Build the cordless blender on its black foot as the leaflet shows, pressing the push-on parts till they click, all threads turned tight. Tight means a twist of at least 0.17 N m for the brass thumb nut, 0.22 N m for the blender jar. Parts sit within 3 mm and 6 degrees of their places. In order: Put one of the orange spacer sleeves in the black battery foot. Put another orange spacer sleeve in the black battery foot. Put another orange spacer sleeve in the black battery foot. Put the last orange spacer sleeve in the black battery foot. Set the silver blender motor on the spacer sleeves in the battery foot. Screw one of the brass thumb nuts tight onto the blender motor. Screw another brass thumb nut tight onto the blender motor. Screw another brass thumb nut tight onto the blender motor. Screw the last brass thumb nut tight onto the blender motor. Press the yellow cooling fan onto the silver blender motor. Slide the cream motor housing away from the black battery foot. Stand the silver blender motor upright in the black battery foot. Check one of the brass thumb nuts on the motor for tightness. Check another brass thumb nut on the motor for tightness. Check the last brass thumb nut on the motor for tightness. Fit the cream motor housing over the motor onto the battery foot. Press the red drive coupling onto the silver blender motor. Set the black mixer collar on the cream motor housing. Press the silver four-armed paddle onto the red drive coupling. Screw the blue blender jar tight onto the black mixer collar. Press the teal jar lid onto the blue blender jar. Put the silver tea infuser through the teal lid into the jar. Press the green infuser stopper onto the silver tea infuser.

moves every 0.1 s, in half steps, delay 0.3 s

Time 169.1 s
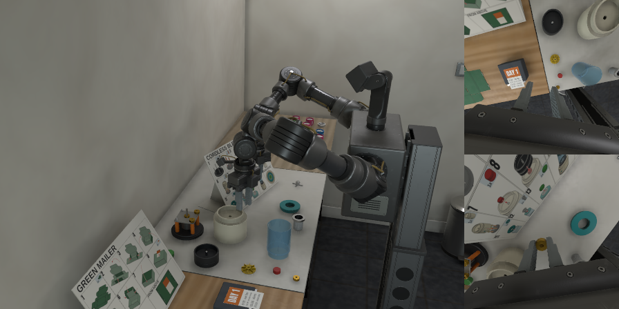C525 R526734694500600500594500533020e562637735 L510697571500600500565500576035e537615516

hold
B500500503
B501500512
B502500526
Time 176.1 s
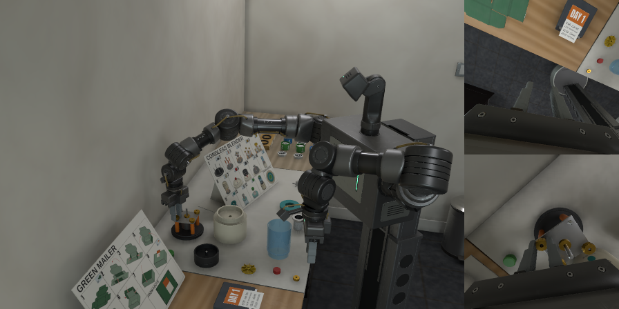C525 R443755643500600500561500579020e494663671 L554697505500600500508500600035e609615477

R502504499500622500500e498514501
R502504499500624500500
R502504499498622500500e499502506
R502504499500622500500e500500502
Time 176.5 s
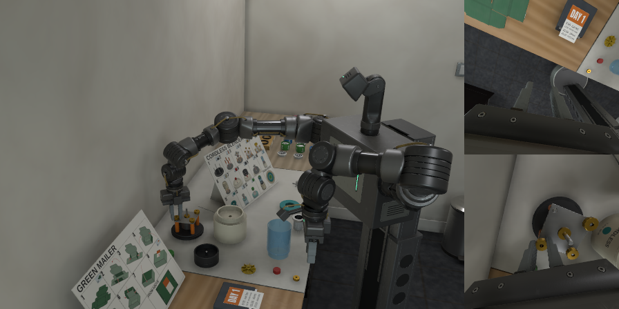C525 R443755643500600500597500526020e494667672 L554697505500600500508500600035e609615477

R502504499500622500500e500494500
R502504499500622500500
R502504499500622500500e498502501
R502504499500622500500e498502501
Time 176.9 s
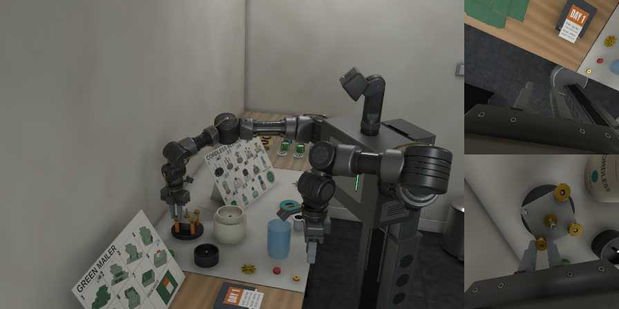C525 R443755643500600500586500449020e494668672 L554697505500600500508500600035e609616477

R502504499500622500500
R502504499500614500511e502510500
R502504499500578500500
R502504499500536500500
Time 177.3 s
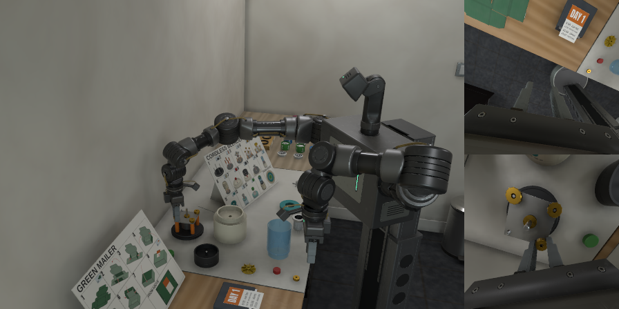C525 R443755643500600500523500403020e494668672 L554697505500600500508500600035e609616477

hold
R500498500500494500500
R500496500500454500500
R498494500500412500500
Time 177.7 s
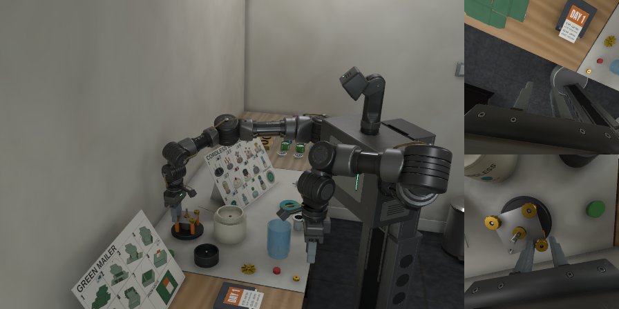C525 R443756643500600500470500405031e494669672 L554697505500600500508500600035e609615477

R500496500500382500500
R500498500498376500500
R500498500500374500500e500472500
R500500502500376500500
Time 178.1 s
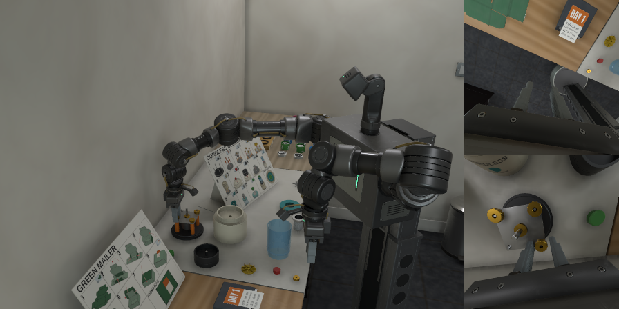C525 R443755643500600500505500400031e494667672 L554697505500600500508500600035e609615477

R500500500500376500500e501484494
R500500500500376500500e500496500
R500498500500376500500e500504500
R500500500500376500500
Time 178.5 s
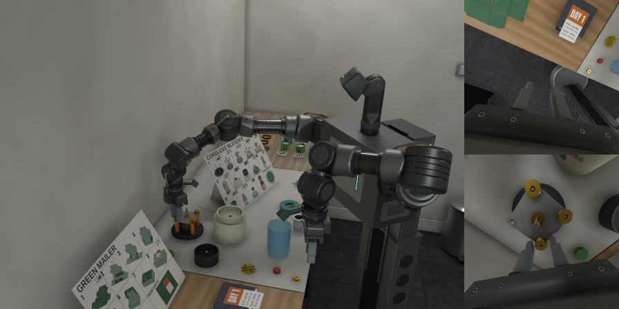C525 R443755643500600500570500428031e494663671 L554697505500600500508500600035e609615477

R500500500500378500500e501498496
R500500500500376500500e498498501
R502500500500376500500e499502504
R500500500500376500500e497502503
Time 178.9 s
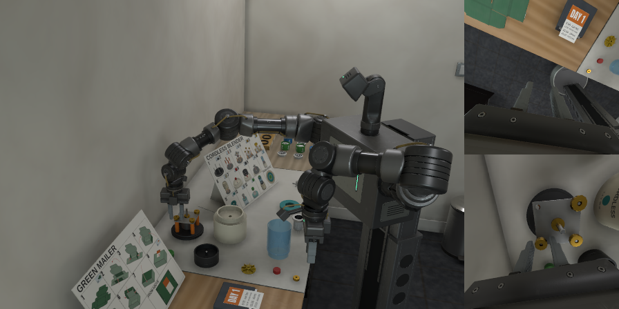C525 R443755643500600500600500502031e494663671 L554697505500600500508500600035e609615477

R500500500500376500500e500504498
R500498500500382500469
R502500500500422500500
R500498500500464500500
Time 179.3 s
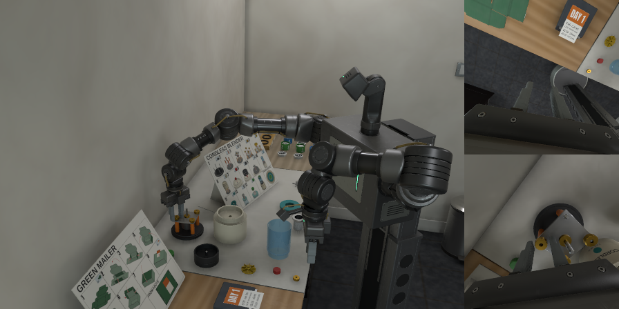C525 R443755643500600500567500574031e494663671 L554697505500600500508500600035e609615477

hold
hold
hold
hold
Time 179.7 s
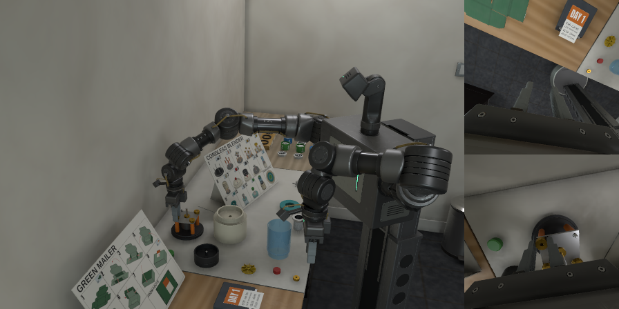C525 R443755643500600500517500599021e494662671 L554697505500600500508500600035e609615477

hold
R500502500500546500500
R500502500500592500500
R500502500500622500500
R500502500500624500500
R500502502500624500500
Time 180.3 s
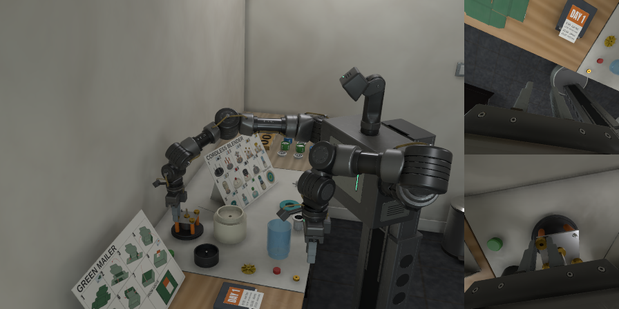C525 R443755643500600500524500597020e494663671 L554697505500600500508500600035e609615477

R500502502500626500500e500514502
R501502502500626500500e501502504
R501502502500624500500e501498504
R501502502500624500500e499498504
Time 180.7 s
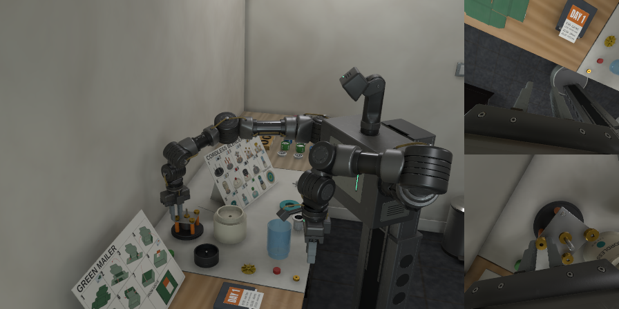C525 R443755643500600500587500550020e494667672 L554697505500600500508500600035e609615477

R501502502500624500500
R501502502500624500500e501500502
R504502501500624500500e501498502
R504502501500624500500 Le500500500
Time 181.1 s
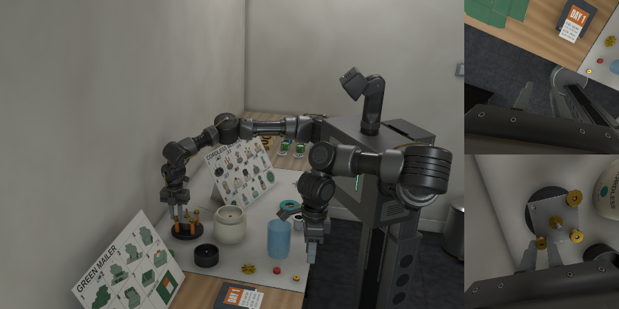C525 R443755643500600500595500470020e494668672 L554697505500600500508500600035e609615477

R504502501500626498500e499502498
R503504503500624498500
R504502501500616498511
R504502501500578498500
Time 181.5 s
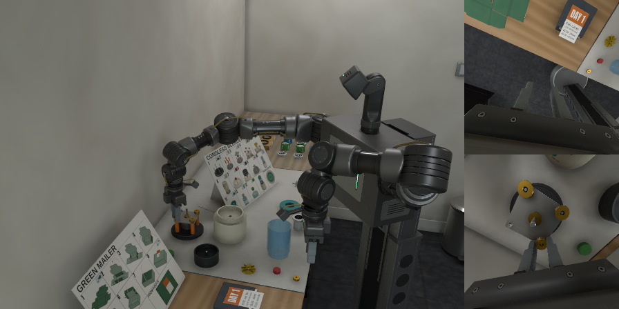C525 R443755643499600500544500410020e494668672 L554696505500600500508500600035e608614477

R504502501500536498500
R502500500500508500500
R500500500500492500500
R500498500500454500500
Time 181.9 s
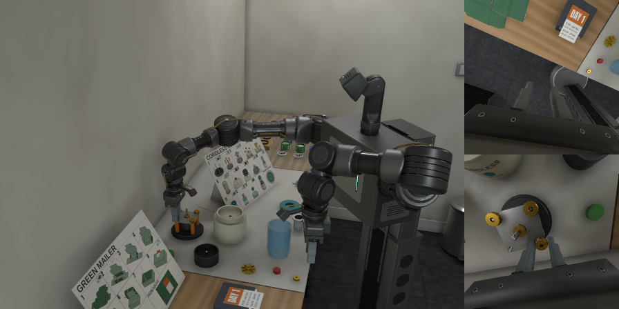C525 R443755643500600500473500404031e494670672 L554697505500600500508500600035e609615477

R500496500500410500500e500478500
R500496500500384500500
R500498500500378500500
R500500500500376500500
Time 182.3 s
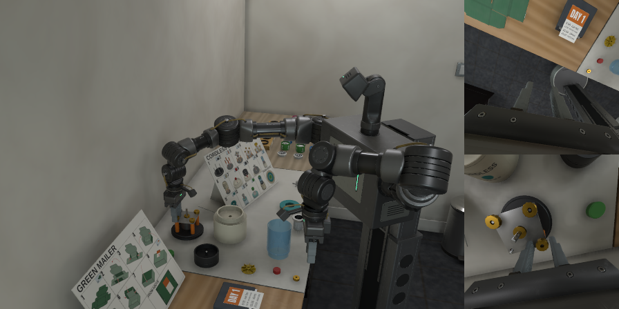C525 R443755643500600500478500402031e494670672 L554697505500600500508500600035e609615477

R500500500500374500500e500474500
R500500500500376500500
R500500500500376500500e500488498
R500498498500376500500
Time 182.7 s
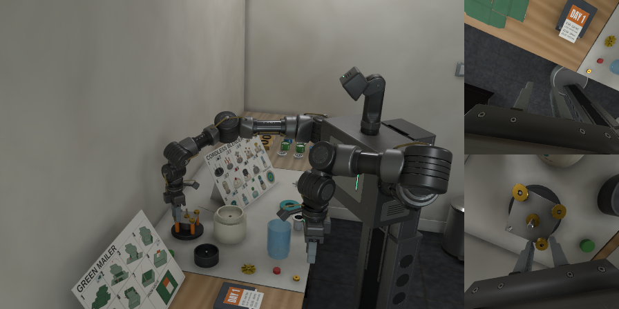C525 R443755643500600500553500415031e494666672 L554697505500600500508500600035e609615477

R500500500500376500500e500504500
R500500500500376500500
R501502502500376500500e501510502
R500500500500376500500
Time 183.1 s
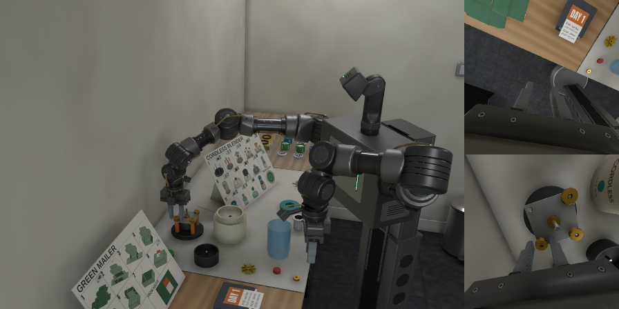C525 R443755643500600500598500481031e494662671 L554697505500600500508500600035e609615477

R502500500500376500500e500504502
R500496498500374500500
R502500500500382500469e500504500
R500502500500420500500
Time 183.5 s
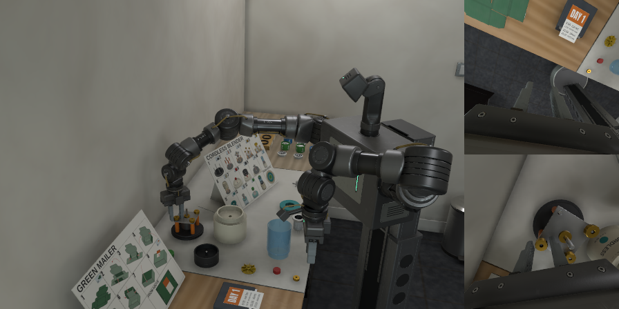C525 R443755643500600500581500559031e494663671 L554697505500600500508500600035e609616477

R500500502500466500500
hold
hold
hold
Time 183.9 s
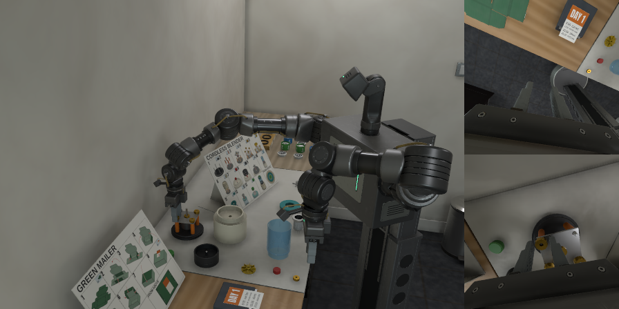C525 R443755643500600500521500598030e494663671 L554697505500600500508500600035e609615477

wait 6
R500498502500544500500
R500498502500590500500
R500498502500620500500
R502498500500624500500
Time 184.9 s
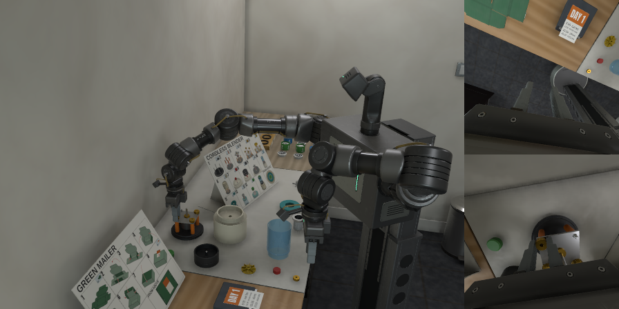C525 R443755643500600500518500598020e494663671 L554697505500600500508500600035e609615477

R502498500500626500500e499516504
R502498500500624500500e497504503
R502498500500624500500e502496500
R502498500500624500500
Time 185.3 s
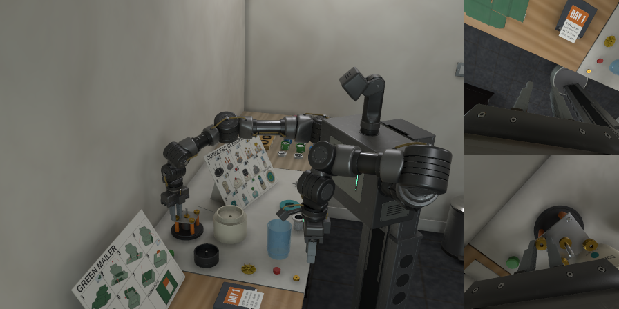C525 R443755643500600500575500566020e494667672 L554697505500600500508500600035e609615477

R504498501500626500500e501500502
R504498501500624500500e501500502
R504500501500624498500e499496496
R504500501500624498500e497500495
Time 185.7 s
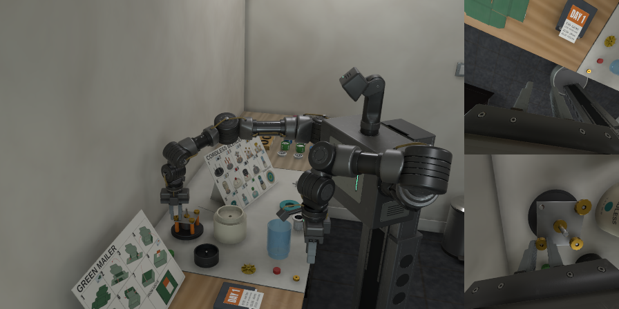C525 R443755643500600500600500490020e494668672 L554697505500600500508500600035e609615477

R504498501500624500500e501498502
R504498501500624500500
R504500501500624498500e499510496
R502500500500616498511
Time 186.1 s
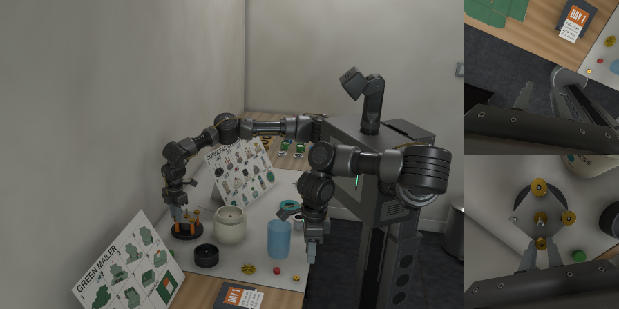C525 R443755643500600500561500421020e494668672 L554697505500600500508500600035e609615477

R504498501500580500500
R502498500500536500500
hold
R500502500500492500500
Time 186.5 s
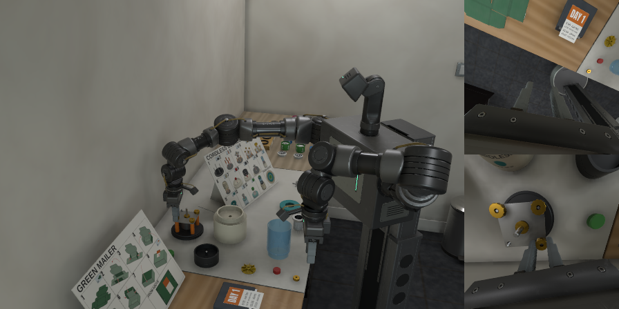C525 R443755643500600500485500401026e494669672 L554697505500600500508500600035e609616477

R499498498500454500500e498484500
R500496498500410500500 Le499496498
R502496500500384500500
R502498500500376500500
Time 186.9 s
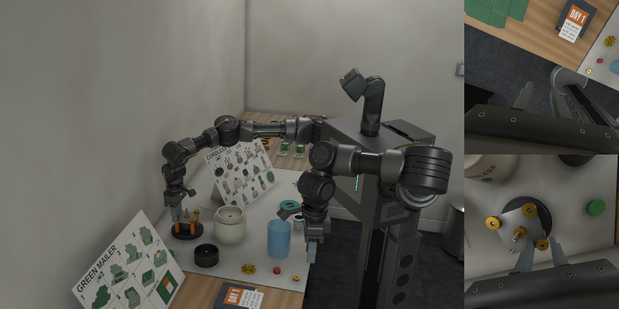C525 R443755643500600500470500405031e494670672 L554697505500600500508500600035e609616477

R500502502500376500500
R498500500500376500500
R500500500500376500500e500486500
R502500499500376500500e500494502
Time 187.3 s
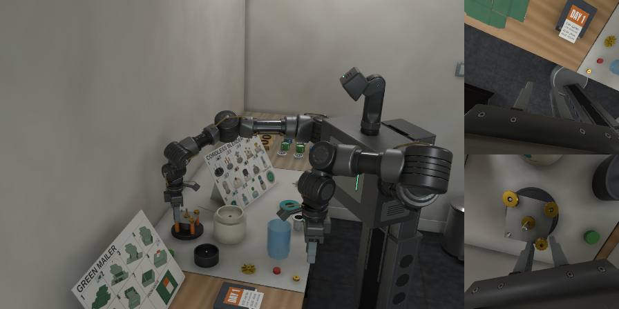C525 R443755643500600500535500406031e494665672 L554697505500600500508500600035e609615477

R500498500500376500500
R500500500500376500500e500500500
R498498500500376500500e500506500
R500500500500378500500
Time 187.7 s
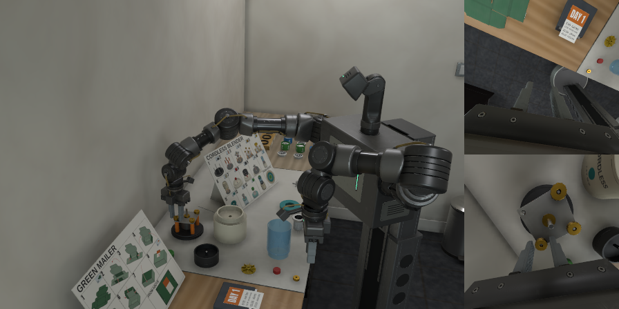C525 R443755643500600500593500462031e494662672 L554697505500600500508500600035e608615477

R500500500500378500500e500502500
R500498500500376500500
R502500500500374500500e500504502
R500500500500382500469
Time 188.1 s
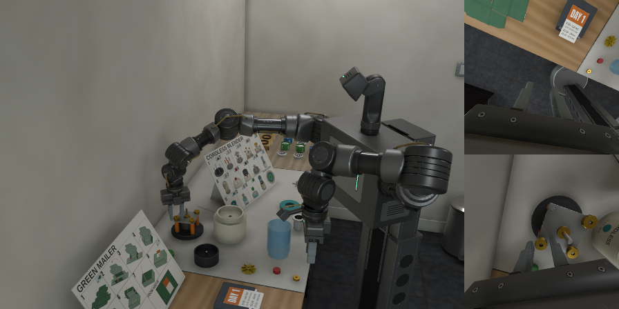C525 R443755643500600500591500541031e494663672 L554697505500600500508500600035e609615477

R502500500500420500500
R500500500
hold
hold
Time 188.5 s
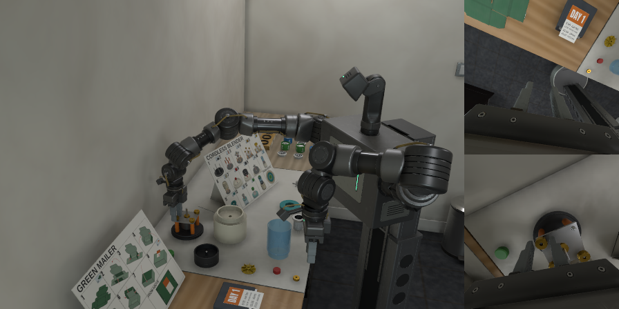C525 R443755643500600500533500595031e494662672 L554697505500600500508500600035e609615477

hold
hold
hold
hold
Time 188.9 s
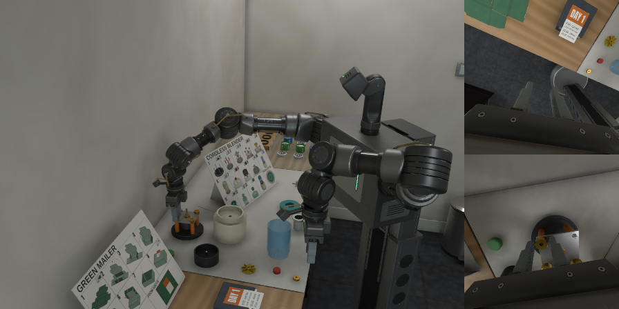C525 R443755643500600500518500598026e494662671 L554697505500600500508500600035e609615477

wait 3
R500502500
hold
hold
R500504500500544500500
R500504500500590500500
R500504500500620500500
R500506500500626500500
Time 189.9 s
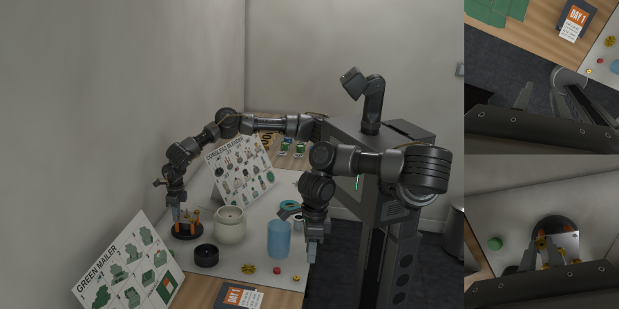C525 R443755643500600500519500598020e494662671 L554697505500600500508500600035e609615477

R500506502500626500500
R500506502500626500500e500518500
R501506502500624500500e501506502
R501504502500626500500e501500502
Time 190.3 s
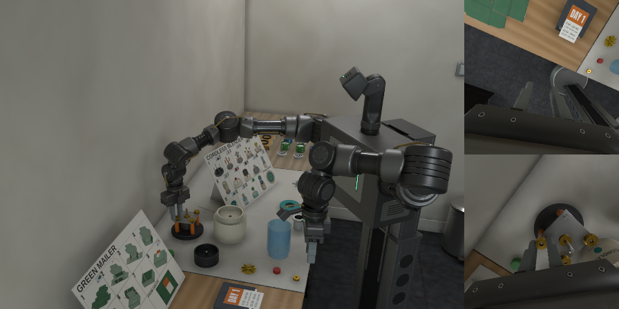C525 R443755643500600500581500558020e494666672 L554697505500600500508500600035e609615477

R501506502500626500500
R501506502500626500500e498506501
R502506500500626500500e498500500
R504506501500624500500e497496503
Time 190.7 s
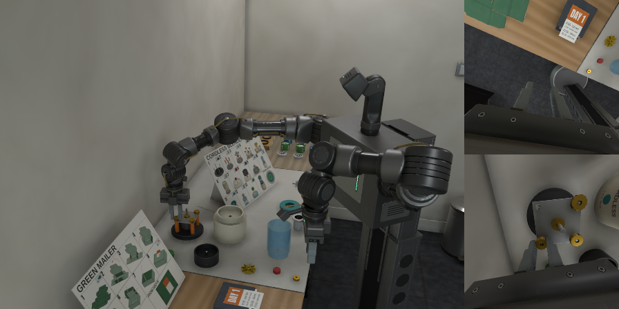C525 R443755643500600500598500481020e494667672 L554697505500600500508500600035e609615477

R504506501500624500500
R504504501500624500500e499504504
R504504501498626500500
R504504501498620500511
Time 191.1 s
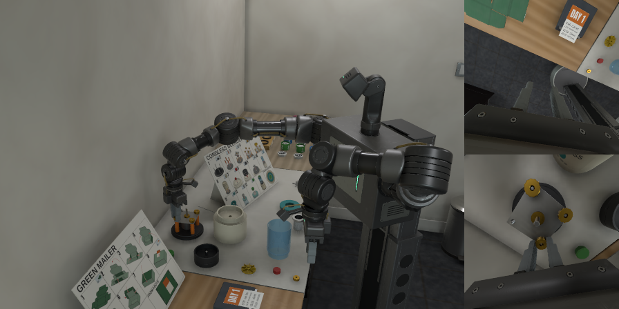C525 R443755643499600500553500415020e494668672 L554697505500600500508500600035e609615477

R504504501498580500500
R504504501500536498500
hold
R500500498500494500500
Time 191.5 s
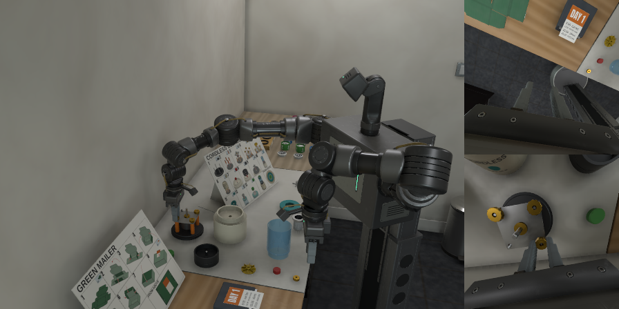C525 R443755643499600500477500403024e494669672 L554697505500600500508500600035e609616477

R500500498498454500500
R500498500498412500500e500476502
R500496502500382500500
R500496500500378500500
